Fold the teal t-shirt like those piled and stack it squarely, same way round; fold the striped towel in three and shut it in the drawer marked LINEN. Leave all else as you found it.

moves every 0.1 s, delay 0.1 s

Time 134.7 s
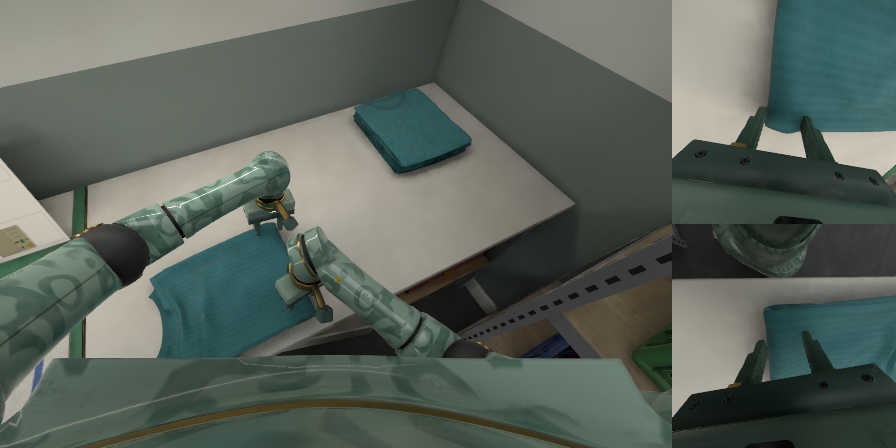C558 R480655294479598493423479439048e548609255 L455655342479598497412479457048e421586290 E500558

R500500500
hold
hold
hold
R500501500 L500501500
R500503500e503499504 L500503500
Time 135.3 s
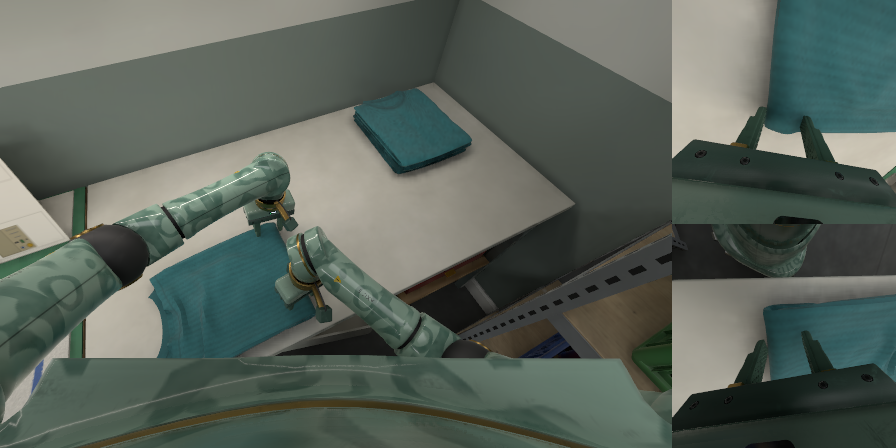C558 R480655294479598493423479440048e548609255 L455655342479598497412480457048e421586290 E500558

R500504499e504499504 L500504499
R501504499 L500505499
R500505500 L500505500
R500505500 L500504500
R500504499 L500504500
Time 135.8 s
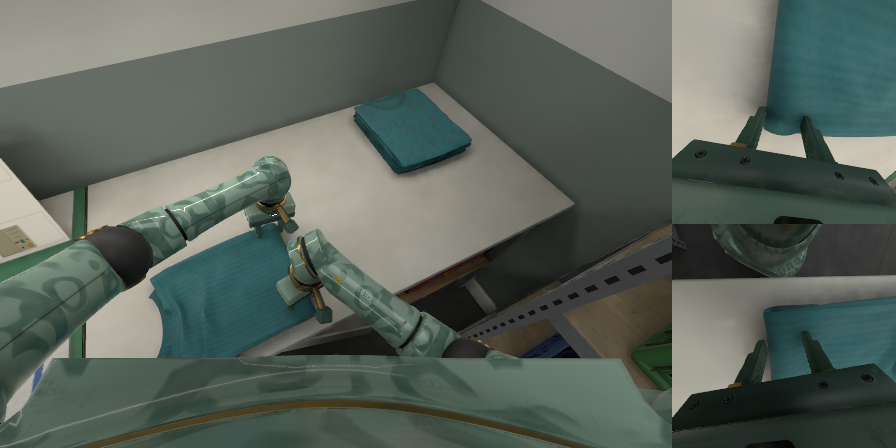C558 R480658295479598493423479440048e548609255 L455658342479598497412480457048e423586290 E500558

R500503499 L501504500
R500503500 L501503499
R500503500e502500503 L500502499
R500502500e503500505 L499502500
R500501500 L500502500
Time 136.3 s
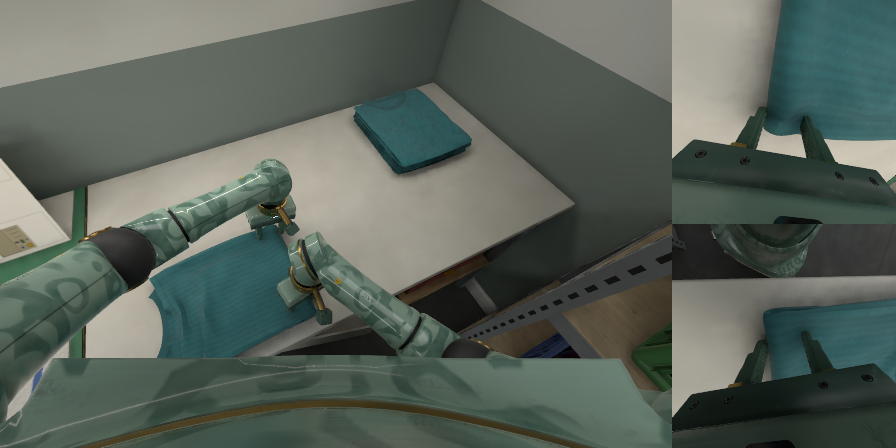C558 R480660294479598493423479440048e549609256 L455660342479598497412480457048e423587290 E500558

R500502500
L500501500
R500501499 L500502500
R500502499 L500502500
R500502500
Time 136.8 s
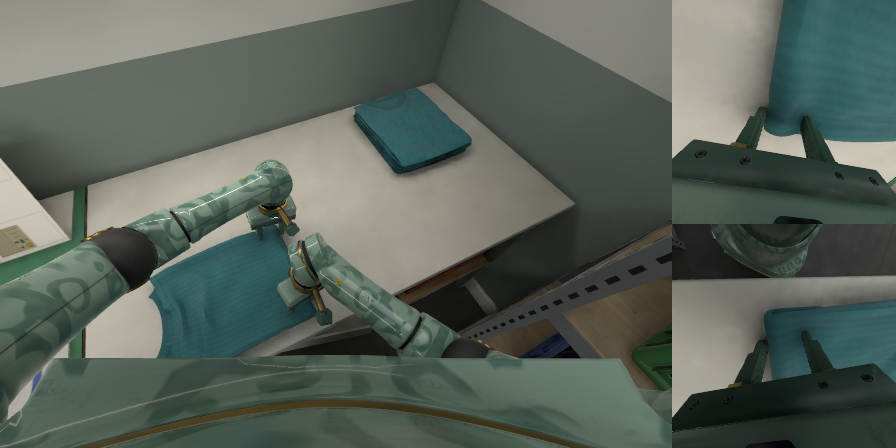C558 R480661294479598493423479440048e549609255 L455661342479598497412480457048e424587290 E500558

R500501500 L500501499
R500502500 L500502499
L500503499
R500500500 L500500500
hold
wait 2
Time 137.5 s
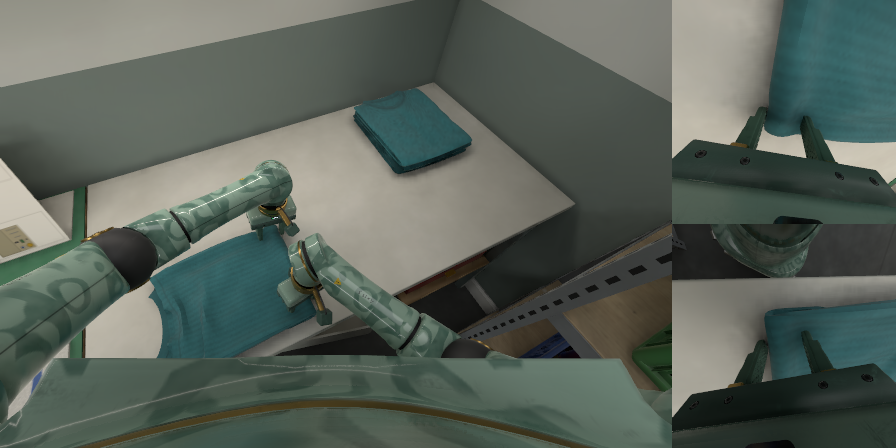C558 R480661294479598493423479440048e549609255 L456661342479598497412480457048e424587290 E500558

hold
hold
R500500500500500500495 L500500500500500500493
hold
hold
hold
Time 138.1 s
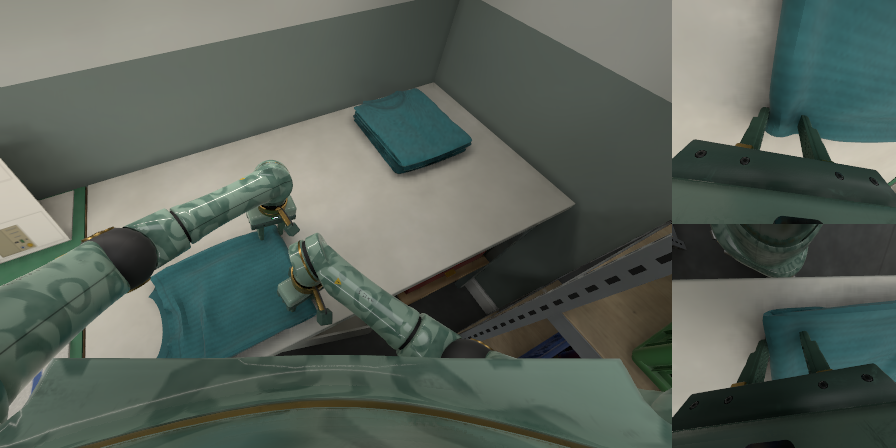C558 R480661295479598493423479440043e549609255 L456661342479598497412479457042e424587290 E500558

R500500500500500500494 L500500499500500500497
hold
hold
hold
R500500499500500500496 L500501500500500500494
hold
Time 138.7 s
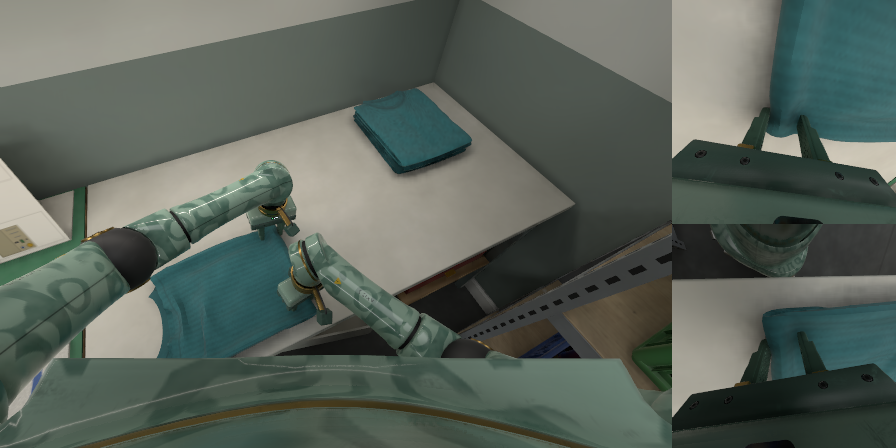C558 R479661294479598493423479440034e549609255 L455661342478598497412479457034e424587290 E500558

hold
R500501500500500500495 L500500500500500500496
hold
hold
R501500500500499500496 L500501500500500500494
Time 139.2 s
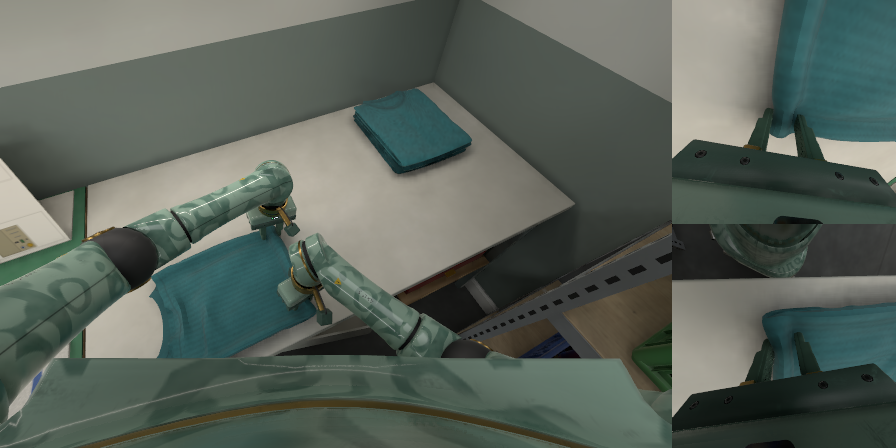C558 R479661294479598493423479440029e548609255 L456661342478598497412479457031e424587290 E500558

hold
R500501500
R500501500500500499496 L500501500500500500496
L500501500500500500495
hold
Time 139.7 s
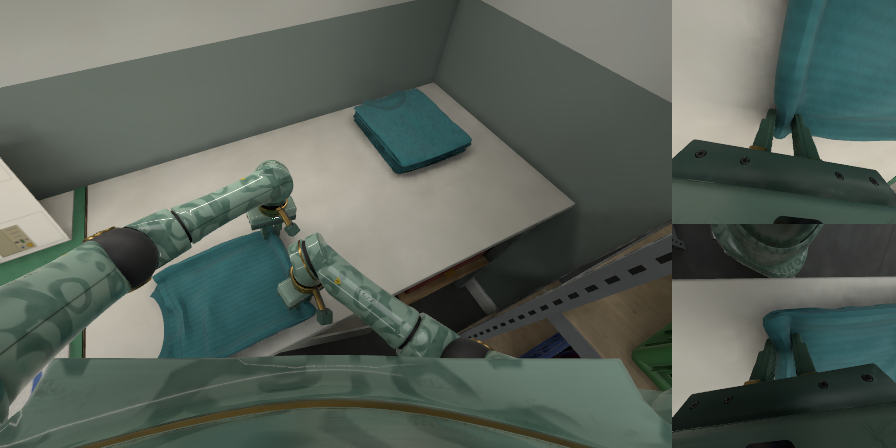C558 R480661295480598492423479439023e548609256 L455661342478598497412479457022e424587290 E500558

R500501500500500500493 L500501500500500500496
L500502500501500500494
hold
L500502500500500499500
R500501500501500500483 L500502500500500499482
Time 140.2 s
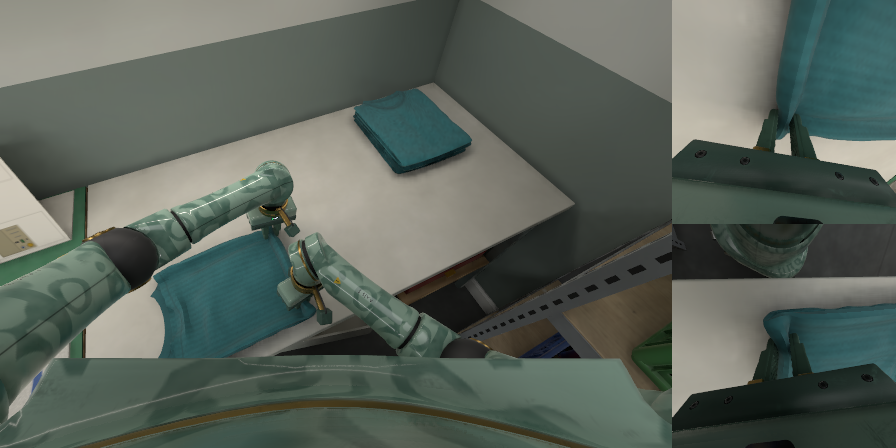C558 R479661295479598492423479440017e548609256 L455661342478598497412479457018e424587290 E500558

hold
L501503500
hold
hold
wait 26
R501500500 L500500500
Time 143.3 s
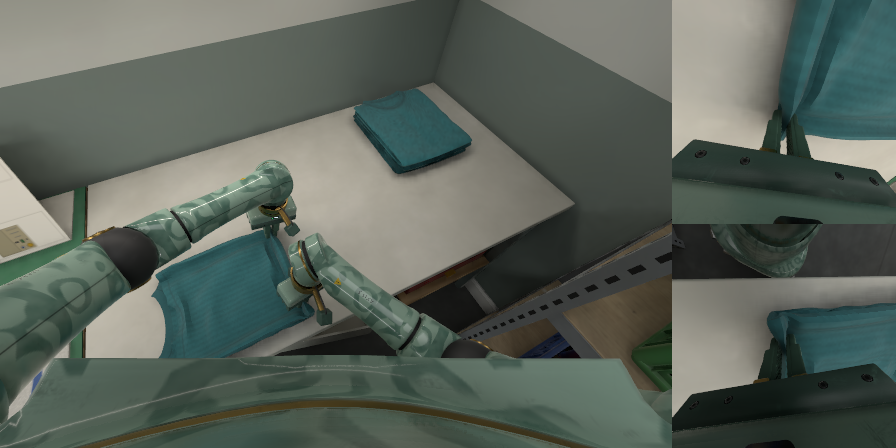C558 R479660295479598493423479439008e548609255 L455660342478598497412479457009e424587290 E500558

R501498500 L501498500
R501496501 L501496501
R501494501 L501494501
R502492500 L501492500
R502491500e500500499 L501490500
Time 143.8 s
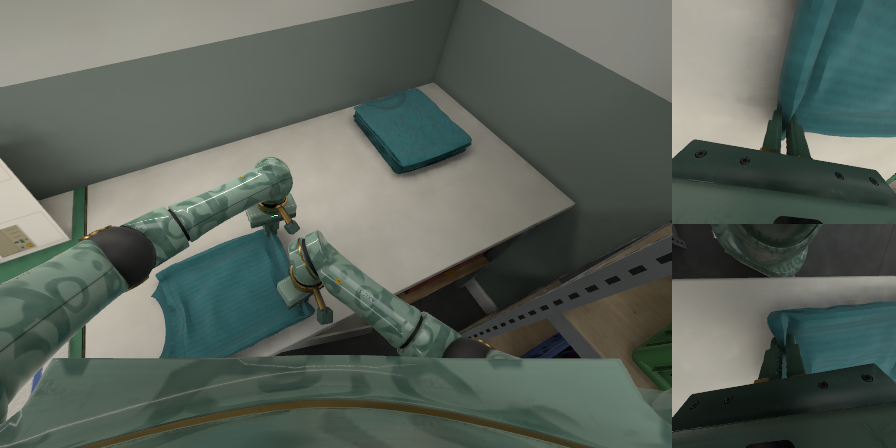C558 R480658295479598493423480439007e549609256 L456658342479598497412480457008e423587290 E500558

R503489502503500499500e498501496 L501489501503498497500
R504488504507500497500e498501493 L502488503506496493500
R506486506510500496500e499502493 L502487504508495491500
R508484508512500495500e503501496 L502485505509494489500
R511484510513500495500e505501498 L502484505509493488500
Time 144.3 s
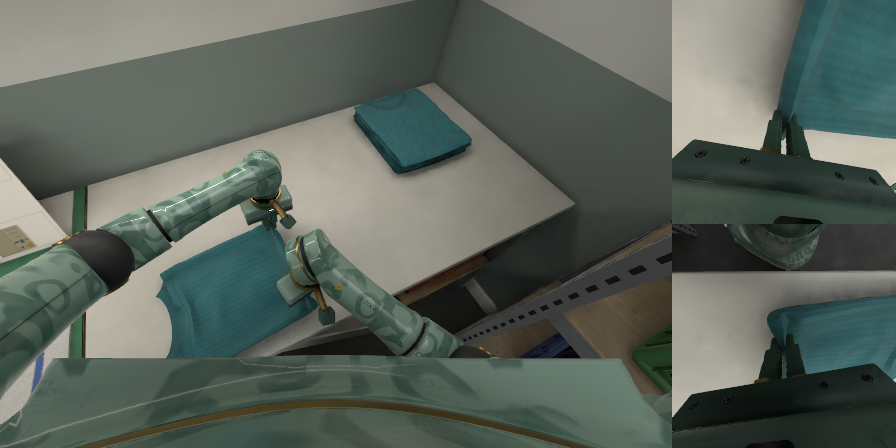C558 R482651297483598505423490438007e549609253 L457651344489599506413493450008e417586288 E500558

R512483513513501495500e504502496 L501483506510493488500
R513482513513501495500e503502495 L501482507510493488500
R514481514513500495500e504501495 L501481507510494489500
R515481515513498495500e507501500 L501481506510493489500
R515481515513496495500e512500506 L502481506510492490500
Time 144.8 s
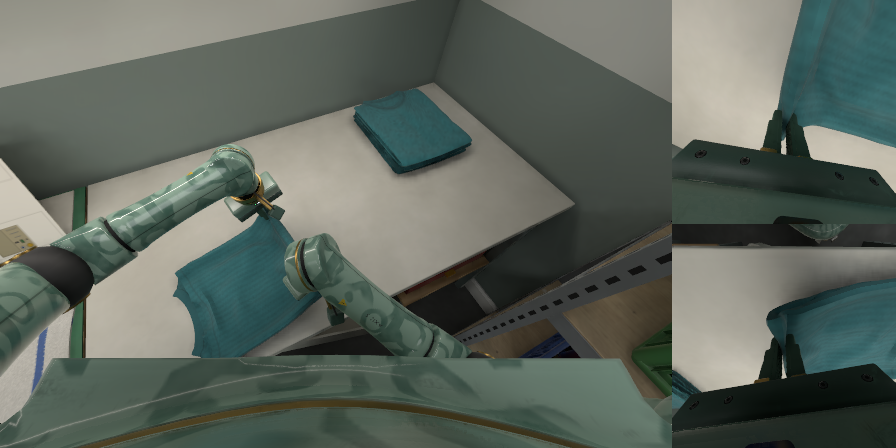C558 R490640305492595531423514438007e552610251 L458640348511596526424525440008e403586280 E500558

R515481516512493495500e516499509 L502482507509492491500
R515481517512490495500e518499510 L503482507508491492500
R514482518512489496500e519499509 L503482507508491493500
R515482519512489496500e520498508 L504483508508491494500
R515483518511490496500e519497508 L505483508508491494500
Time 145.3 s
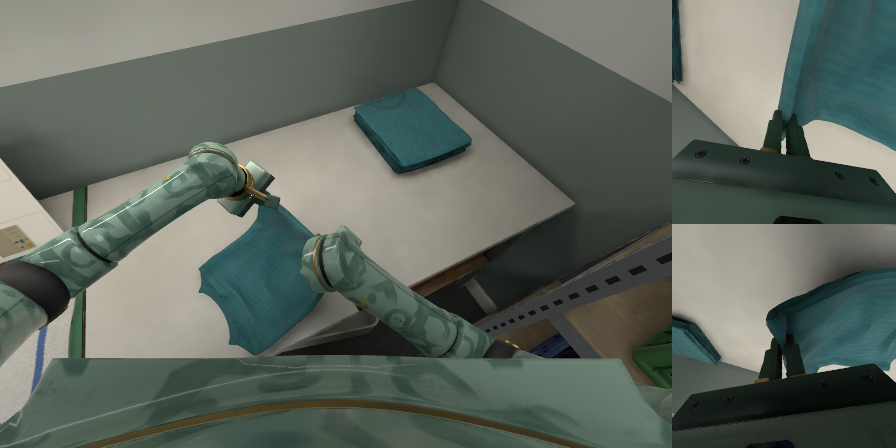C558 R498630315492586551437535431007e562610256 L459630351518588543439545435008e399586276 E500558

R515483518510491496500 L505484507507492494500
R514484517509492496500 L504485506506493495500
R513486516509493497500 L503486506506493495500
R512487514508493498500 L503487506506494496500
R510489511507494498500 L503489505505495497500
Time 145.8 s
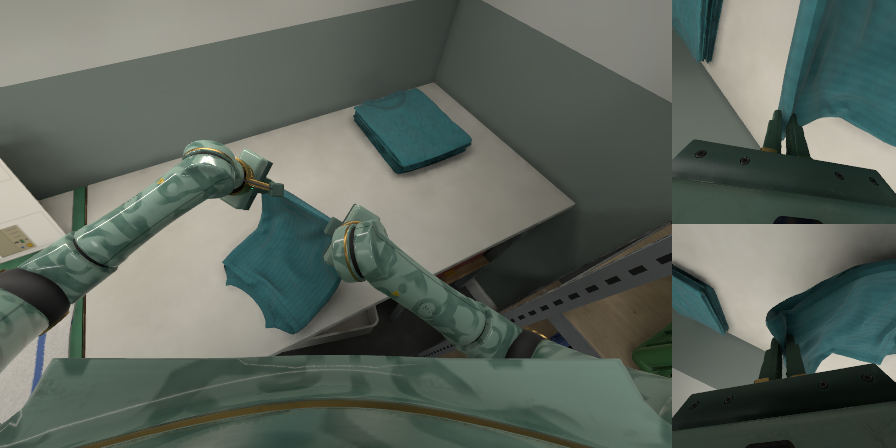C558 R505622324488577563450550429007e571608259 L462622355520581556453558433008e399587274 E500558

R506494507 L502494503503497498500
R502498502
hold
hold
R500500498500500500500
hold
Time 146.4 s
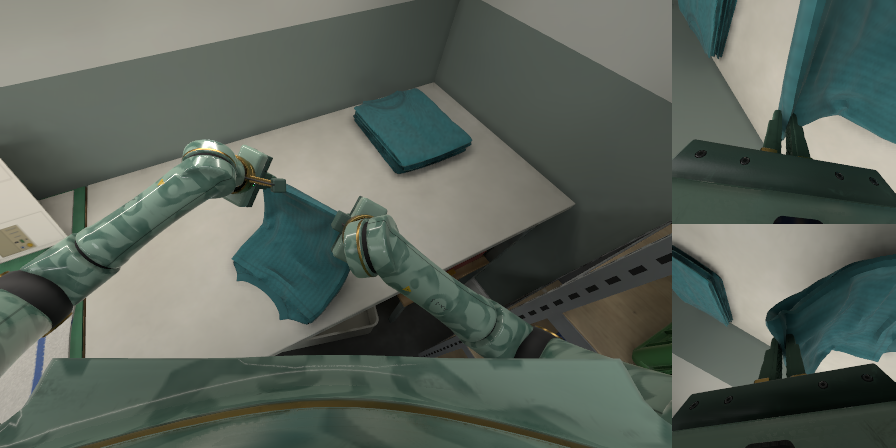C558 R507621326487575565453554430007e573608260 L462621356520579558456560434007e400588274 E500558

R500500499
Re502499503
Re498501497
Re489506485
Re482509477
R500500498e481508477
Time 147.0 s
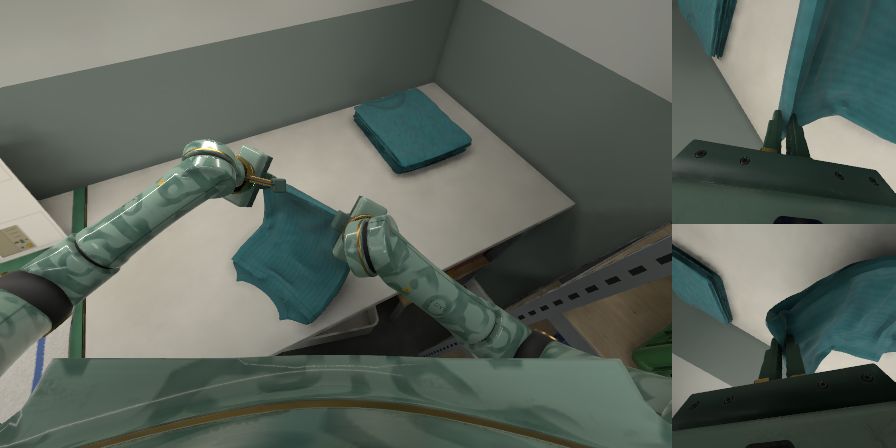C558 R507621326487575565453553430007e569610255 L462621356520579558456560434007e400588274 E500558

Re489505486
hold
R501500499
hold
hold
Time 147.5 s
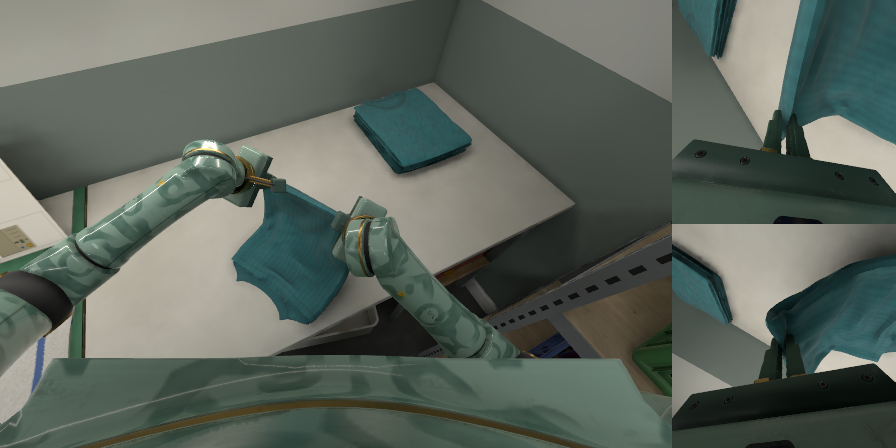C558 R507621326487574566453554430007e566611252 L462621356520579558456560434007e400588274 E500558

hold
R503494505502499498500 L500494501502499498500
R506487511504498496500 L501487502503498497500
R508482514506498494500 L502483503504497496500
R509480515507498493500 L502481503505496495500
R509478518507497493500 L503479503506496494500
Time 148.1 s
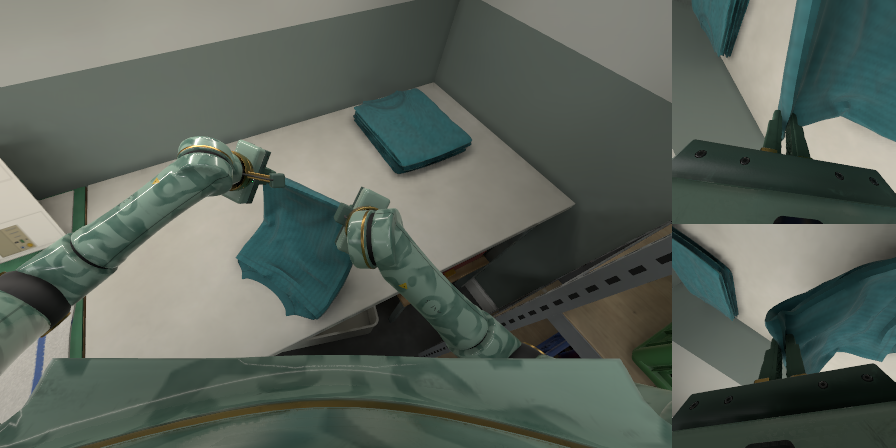C558 R509615331490571570459561432007e567609257 L463615357522575563461566435007e399588274 E500558

R509477519508497493500e508493519 L503477503507496494500
R510476520509496492500 L504476504507495494500
R510475521509496492500 L504475504507495493500
R510473522509496491500 L504474504508495492500
R509473522510496491500 L504474503508495492500
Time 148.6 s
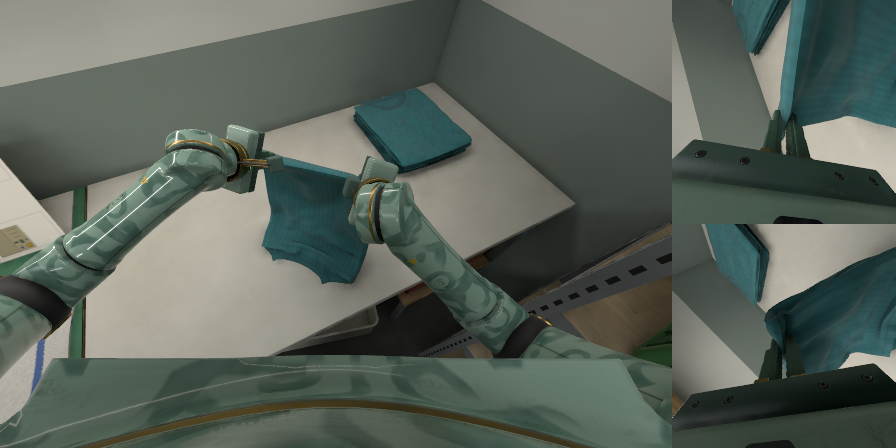C558 R515602343495560580474576441007e571605267 L465602359525563573475577442007e399589273 E500558

R509473522511496491500e509489517 L504474504508494492500
R509472522511496490500e510488517 L504473504509494492500
R508472522511495490500e509489516 L505473504509494492500
R506474521510496491500e507490514 L504474503508495493500
R506475520509499493500e503490514 L504475503508497494500
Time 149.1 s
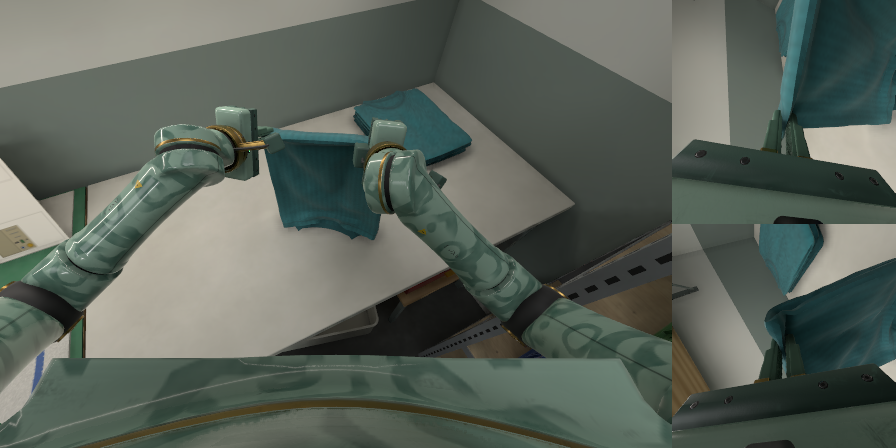C558 R519588355497544590493589456007e575599276 L468588361525547584493588453007e403591273 E500558

R506475520507501496500 L505476503507499496500
R506476519506502497500 L505477502506500497500
R506477518506502497500 L505477502506500497500
R505478517506502497500 L505478502507500498500
R504479517506502497500 L505479502506500498500
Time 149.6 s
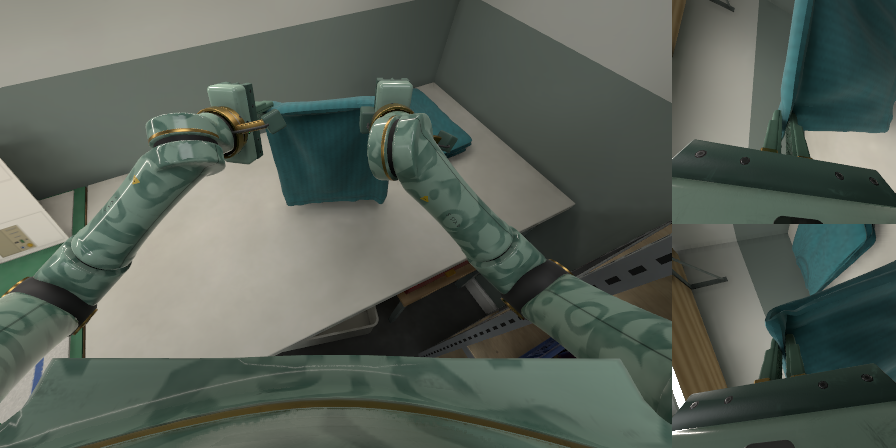C558 R522575366502533594500594467007e573594283 L470575363526535590500593464007e406591275 E500558

R504480516505503497500e497490512 L505480502506500498500
R503481515505503497500e498490512 L504481502506501497500
R503483513505502498500 L504483501505501497500
R502484512505502498500 L504484501505500498500
R502485511504502498500 L504485500505500499500
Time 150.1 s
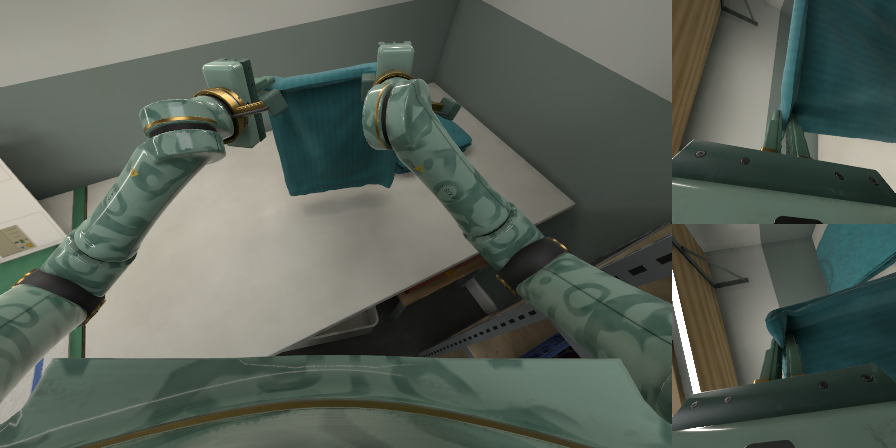C558 R523566374507525597503597475007e572590288 L473566364528526592504596472007e408590278 E500558

R502487509504502498500 L503487500504500498500
R501489508504501498500 L502489500504500498500
R501491507503501498500 L502491500504500499500
R501495504502501499500 L502494500
hold
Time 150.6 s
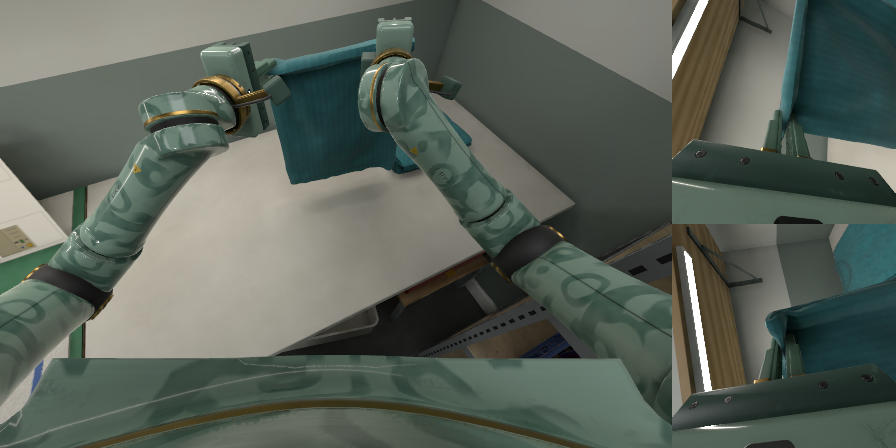C558 R524559380510518598506598481007e569586292 L475559365528518594506598480007e410590279 E500558

hold
hold
hold
hold
hold
